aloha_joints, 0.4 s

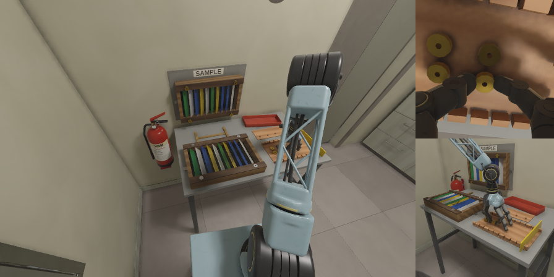R joints 23 42 -19 99 19 41 26, 617 -414 28, 1 -2 -100, 22 -98 2, 19, tips 0 -22 176, 30 94 176, 0 20 178, -30 95 176. Torso joints 487. Base. Camera 21 191 796, 71 -10 -70, -15 -99 0
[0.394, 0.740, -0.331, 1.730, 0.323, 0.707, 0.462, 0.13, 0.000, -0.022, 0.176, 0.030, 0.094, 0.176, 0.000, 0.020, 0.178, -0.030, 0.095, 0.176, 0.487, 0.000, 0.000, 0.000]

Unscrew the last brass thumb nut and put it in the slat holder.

[0.396, 0.745, -0.328, 1.730, 0.325, 0.699, 0.460, 0.03, 0.000, -0.014, 0.173, 0.030, 0.094, 0.177, 0.000, 0.008, 0.173, -0.030, 0.095, 0.176, 0.487, 0.000, 0.000, 0.000]
